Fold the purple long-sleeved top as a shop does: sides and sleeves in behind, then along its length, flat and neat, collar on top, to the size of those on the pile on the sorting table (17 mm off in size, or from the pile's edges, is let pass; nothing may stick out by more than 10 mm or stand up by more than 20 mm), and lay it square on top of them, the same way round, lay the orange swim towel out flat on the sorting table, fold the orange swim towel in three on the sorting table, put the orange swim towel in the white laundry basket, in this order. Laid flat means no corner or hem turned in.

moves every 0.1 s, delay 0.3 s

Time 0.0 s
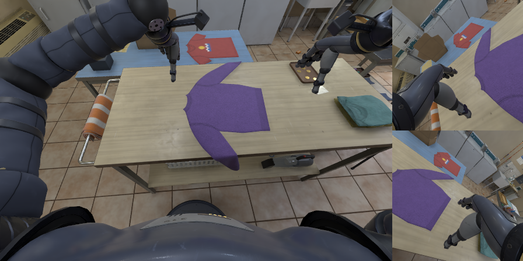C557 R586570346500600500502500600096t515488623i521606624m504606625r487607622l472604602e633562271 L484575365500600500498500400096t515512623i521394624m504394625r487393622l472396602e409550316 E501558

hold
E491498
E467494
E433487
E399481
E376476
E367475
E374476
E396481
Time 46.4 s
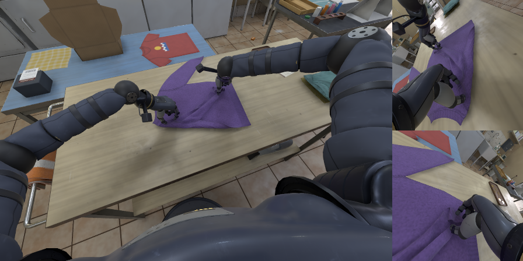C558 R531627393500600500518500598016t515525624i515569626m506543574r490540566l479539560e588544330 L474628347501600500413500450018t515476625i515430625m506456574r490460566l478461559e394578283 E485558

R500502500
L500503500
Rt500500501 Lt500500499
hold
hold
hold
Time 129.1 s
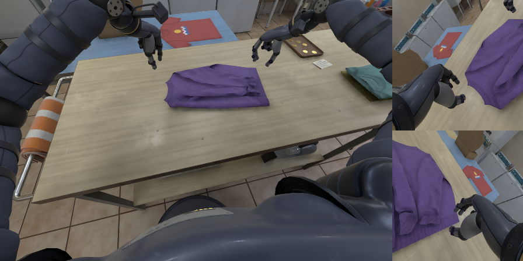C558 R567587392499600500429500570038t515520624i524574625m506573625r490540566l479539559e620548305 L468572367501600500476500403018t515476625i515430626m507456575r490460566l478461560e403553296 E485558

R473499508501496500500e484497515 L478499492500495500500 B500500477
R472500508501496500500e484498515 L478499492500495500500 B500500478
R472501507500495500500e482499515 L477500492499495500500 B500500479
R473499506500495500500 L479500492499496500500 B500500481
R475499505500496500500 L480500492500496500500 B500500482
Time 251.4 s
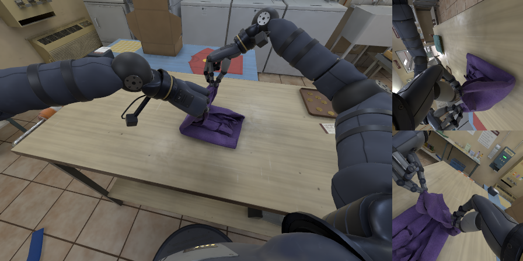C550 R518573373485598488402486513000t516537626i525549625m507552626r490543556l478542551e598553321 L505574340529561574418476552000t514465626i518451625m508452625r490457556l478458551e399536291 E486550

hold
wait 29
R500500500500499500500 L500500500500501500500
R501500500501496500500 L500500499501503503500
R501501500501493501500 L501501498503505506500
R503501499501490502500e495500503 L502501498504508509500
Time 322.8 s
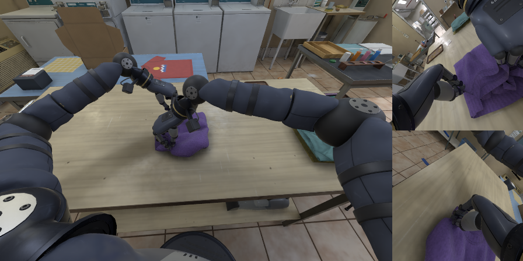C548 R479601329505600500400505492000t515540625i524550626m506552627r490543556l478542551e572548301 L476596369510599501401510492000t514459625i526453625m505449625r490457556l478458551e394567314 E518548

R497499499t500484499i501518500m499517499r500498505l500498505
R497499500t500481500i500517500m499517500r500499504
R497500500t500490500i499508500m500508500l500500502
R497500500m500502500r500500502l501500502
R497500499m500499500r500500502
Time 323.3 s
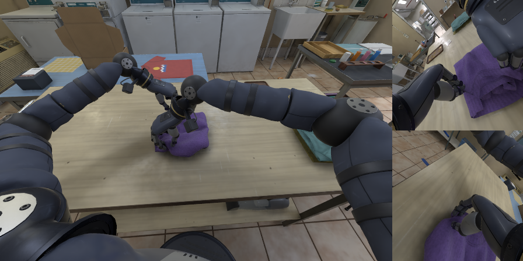C548 R478601328505600500400505492021t515530624i525566625m506566625r490541561l478540555e571548301 L476596369510599501401510492000t514459625i526453625m505449625r490457556l478458551e394567314 E518548

R497500499i500499500r500500502
R497500499r500500502l500500502
hold
Rr500499501
Rr500499501
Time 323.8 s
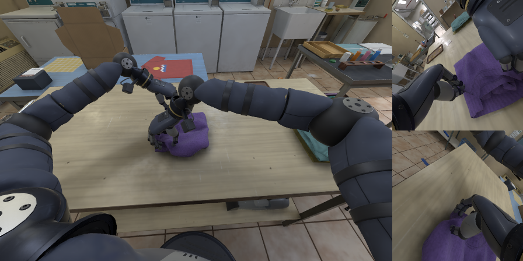C548 R476601328505600500400505492032t515523624i524570625m506570625r490541564l479539558e570548301 L476596369510599501401510492000t514459625i526453625m505449625r490457556l478458551e394567314 E518548

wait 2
R500499500500500499500t500496500i500504500m500504500 L501496500501500499500
R500498501500500498500 L502493500
R500496501501500497500 L503489500500500499500
R500495502501500496500 L504487500500500498500
R500495502500500495500i500501500 L505485501500500498500
R499496501500500495500 L505485500500500498500
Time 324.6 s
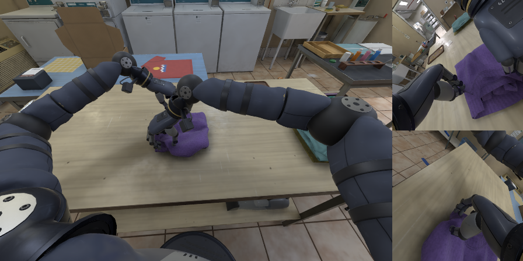C548 R476600329506600500401506491037t515521624i524572625m506573625r490540566l478539560e569547301 L477595369511599502401511492000t514459625i526453625m505449625r490457556l478458551e394567314 E518548

R499495502501500496500 L504485500500500498500
R499495502501500496500 L504486500500500498500
R499495501500500496500 L505485501500500498500
R500496501500500496500 L504486500500500498500
R500496502501500497500 L503489500
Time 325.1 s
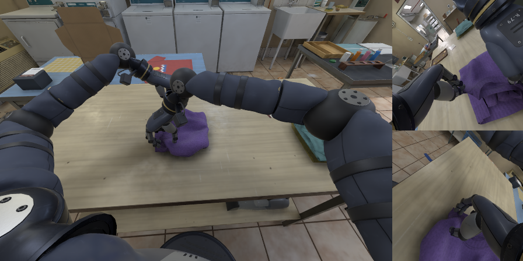C548 R476598330514599501401514492040t515519624i524574625m506574625r490540566l478539560e565543301 L479587369514599501401514492000t514459625i526453625m505449625r490457556l478458551e396566316 E518548

R500498501501500497500 L502492500501500499500
hold
R500499500 L501498500
hold
hold
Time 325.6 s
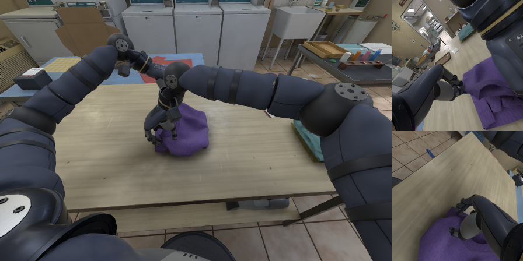C548 R476596330520598502402520492040t515519624i524574625m506574625r490540566l478539560e561540301 L481582370517599502402517492000t514459625i526453625m505449625r490457556l478458551e397565317 E518548

hold
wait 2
R500499501t500498500i500502500m500502500 L502498500
R500497501t500495500i500505500m500505500 L506495500499500501500
R500496501 L509491500
R500495502 L511490499500500502500
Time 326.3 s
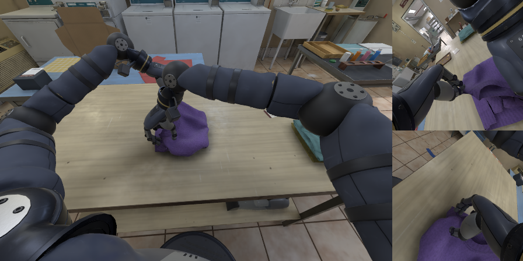C548 R476596331521598502403521492040t515519624i524574625m506574625r490540566l478539560e561540301 L481581370517598502402518492000t514459625i526453625m505449625r490457556l478458551e397565317 E518548

R499494502 L512489500500500502500
R498494501499500501500 L512490500
R499495501 L509492500500500501500e507494506
R500497501 L506494500e504493504
L503496500
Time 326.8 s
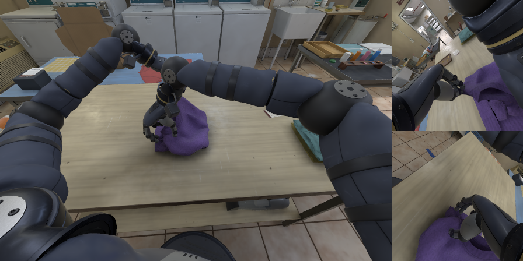C548 R475593332521598502403521492049t515515624i524579625m506579625r490540566l478539560e560539301 L486576370515599501401515492000t514459625i526453625m505449625r490457556l478458551e401563321 E518548

hold
hold
hold
R500500500
hold
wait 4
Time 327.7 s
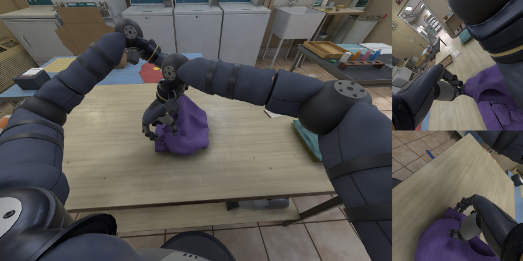C548 R475592332520598501402520492049t515515624i524579625m506579625r490540566l478539560e559539301 L488574370514599501401514492000t514459625i526453625m505449625r490457556l478458551e403561323 E518548

R499501502501500499500 L500500499500500497500
R497502504501500498500 L499500500500500494500
R496503505500500496500e487495499 L498500500500500491500
R496504506500500495500e485496499 L498500500501500488500
R497504507501500495500e487501499 L498500499501500487500
R499505507501500495500e487505500 L498500499501500487500
R501506507501500495500e489506500 L499501499501501487500
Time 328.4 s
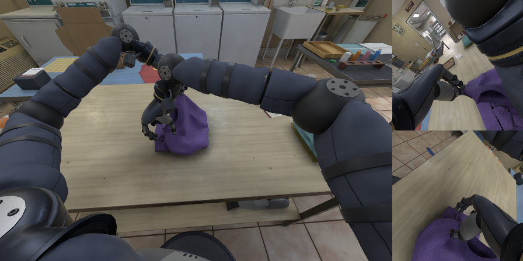C548 R474593334524597502403524492049t515515624i524579625m506579625r490540566l478539560e556538301 L488574370524597501403524492000t514459625i526453625m505449625r490457556l478458551e401563321 E518548

R501506506501500495500e489505500 L499501500501500488500
R501505505e491504501 L499501500501500490500
R502504503500500497500e494503500 L499500500501500493500
L500500500
L500500500500500499500
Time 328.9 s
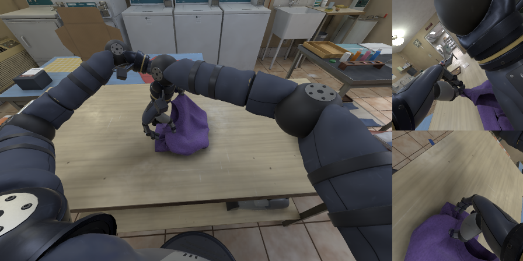C548 R474596337533594503406533492049t515515624i524579625m506579625r490540566l478539560e549540301 L488574370545589503411546492000t514459625i526453625m505449625r490457556l478458551e395568315 E518548

hold
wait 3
R501500500t500503500i500498500m500499500
R502500500t500506500i500495500m500495500
R502500500
R502500500t500504500i500495500m500495500
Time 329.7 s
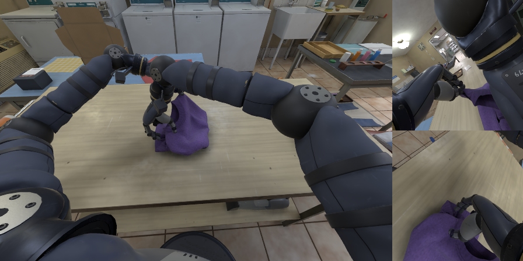C548 R475597338535594503407535492049t515515624i524579625m506579625r490540566l478539560e548541301 L488574370550587504414550493000t514459625i526453625m505449625r490457556l478458551e394570313 E518548

Rt500503500i500495500m500495500
R502500500t500503500i500495500m500495500
Rt500503500i500495500m500495500
R502499500t500504500i500495500m500495500
R502499500i500495500m500495500
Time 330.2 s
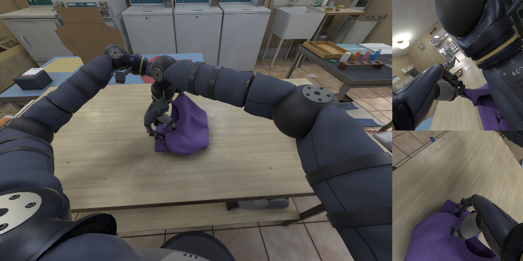C548 R476597338535594503407535492036t515521624i524572625m506573625r490540566l478539560e549541301 L488574370550587504414550493000t514459625i526453625m505449625r490457556l478458551e394570313 E518548

R502500500t500504500i500495500m500495500
R502500500t500504500i500495500m500495500
R502500500t500504500i500495500m500495500
R502500500t500504500i500495500m500495500
R502500500t500504500i500495500m500495500
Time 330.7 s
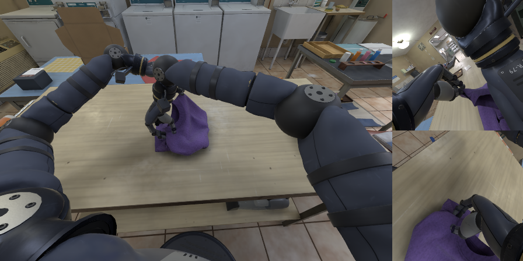C548 R476597338535594503407535492025t515525624i524565625m506566625r490540566l478539560e550541301 L488574370550587504414550493000t514459625i526453625m505449625r490457556l478458551e394570313 E518548

R502500500t500504500i500494500m500495500
R502500500t500504500i500494500m500495500
Rt500505500i500494500m500495500
Rt500505500i500494499m500495500
Rt500505500i500494499m500495500
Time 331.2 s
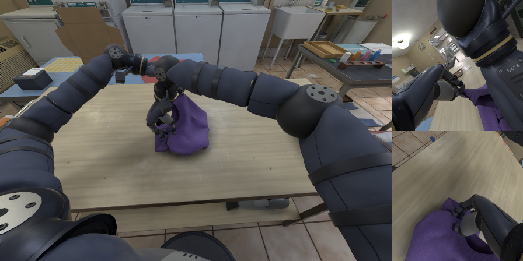C548 R477597338535594503407535492011t515531624i524558626m506558625r490540566l478539560e551541301 L488574370550587504414550493000t514459625i526453625m505449625r490457556l478458551e394570313 E518548

Rt500505500m500495500
Rt500506500m500495499
Ri499497499m500495499
Rt501512496i498494498m499493496r500500499l500500499
Rt502521492i496490496m499489494r500500497l501500497
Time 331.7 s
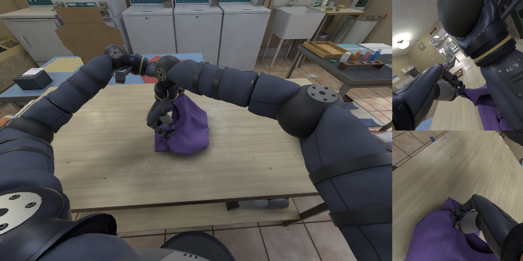C548 R478597338535594503407535492000t515536625i525550626m506552626r490540566l478539560e551541302 L488574370550587504414550493000t514459625i526453625m505449625r490457556l478458551e394570313 E518548

Rt502527489i495488495m498486492
Rr500500497
Ri496488495r500500497l501500498
Rl501500498
Rr500500497l500500498
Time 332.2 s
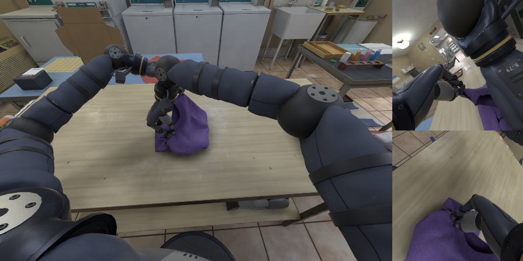C548 R478597338535594503407535492000t515537625i523549625m508549626r490540563l479539557e551541302 L488574370550587504414550493000t514459625i526453625m505449625r490457556l478458551e394570313 E518548

Rr500500497l500500498
Rl500500498
Rr500501498l500501498
R502496499500500502500 L501500500500500501500
R504490498500500504500r499501498l500501499 L501499500500500502500
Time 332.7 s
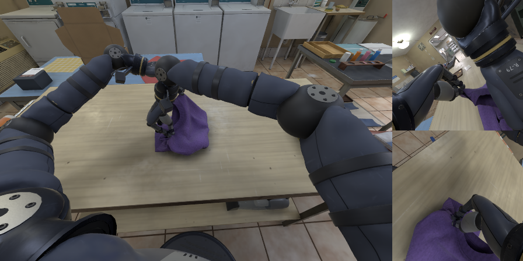C548 R478597338535594503407535492000t515537625i522549625m508548626r490540559l479539554e551541302 L488574370550587504414550493000t514459625i526453625m505449625r490457556l478458551e394570313 E518548

R507484498500500506500r499501499l500501499 L502499500500500504500
R509481497500500507500 L503499500500500506500
R510479496499500508500r500502499l500501499 L503500500499500507500
R512479496499500509500 L503499501499500507500
R513481497499500507500e524496497 L503499501500500508500
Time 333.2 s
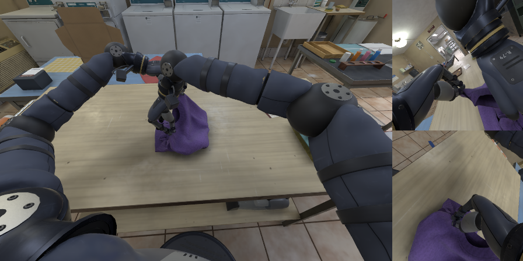C548 R479592338528596503404528492000t515537625i522549625m508548626r490541557l478541552e556541302 L488574370546589504412546493000t514459625i526453625m505449625r490457556l478458551e395569314 E518548

R514482497499500505500e520495497 L503499501500500508500
R514483497499500504500e517494497 L503498500499500507500
R515483498499500504500e519491495 L504497500499500507500
R517484498500500503500e519492495 L505497500500500507500
R519485498500500503500e519494495 L506497500500499507500
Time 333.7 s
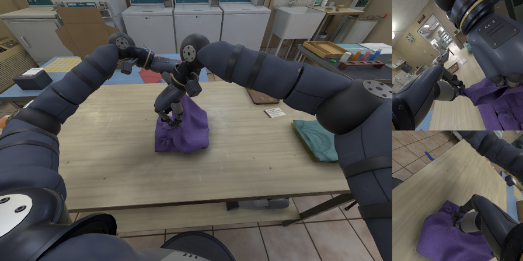C548 R485582336516599502402516492000t515537625i522549625m508548626r490543556l478542551e568539301 L489574370533594503406533492000t514459625i526453625m505449625r490457556l478458551e398566318 E518548

R516488498 L505498500500500506500
R512491499499500502500 L504498500500500504500
R506495499 L502499500500500502500
hold
hold
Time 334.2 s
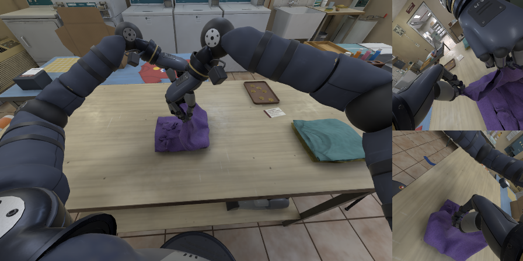C548 R494574335511599502401511492000t515537625i522549625m508548626r490543556l478542551e577535298 L491573370522598502403522492000t514459625i526453625m505449625r490457556l478458551e403563322 E518548

hold
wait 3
R506497500 L506497500499500502500
R511494500501500499500 L512495501499500503500
R518492501 L519493502499500505500
R522491502500500499500 L522493502500500506500
